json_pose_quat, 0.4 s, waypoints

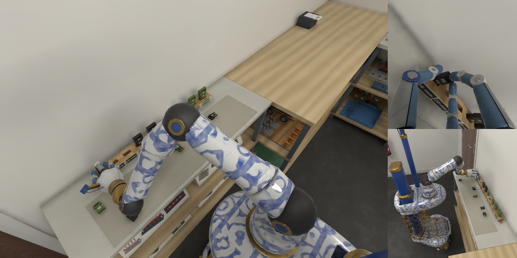R 660 246 77, 97 -1 -26, 12 -87 48, 24, tips 0 -30 147, 2 1 142, -23 14 147. Base. Camera 101 283 793, 45 -45 -77, -73 -69 -2
{"arm": {"position": [0.660, 0.246, 0.077], "rotation": [0.160, 0.768, 0.202, 0.586], "gripper": 0.024, "thumb": [0.000, -0.030, 0.147], "index": [0.002, 0.001, 0.142], "middle": [-0.023, 0.014, 0.147]}, "base": [0.000, 0.000, 0.000]}

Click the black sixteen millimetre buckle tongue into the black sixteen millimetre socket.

{"arm": {"position": [0.654, 0.247, 0.079], "rotation": [0.163, 0.766, 0.221, 0.581], "gripper": 0.023, "index": [0.000, -0.001, 0.142]}}
